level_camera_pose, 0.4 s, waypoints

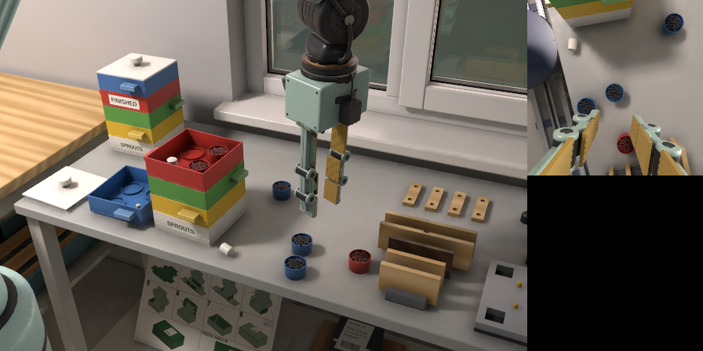R 85 594 890, -3 100 2, 74 1 67, 50. Base. Camera 739, -2 52 85, 100 3 0
R521648472497600502574501567050 B500500500

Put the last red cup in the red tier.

R539665465499600500561500579050
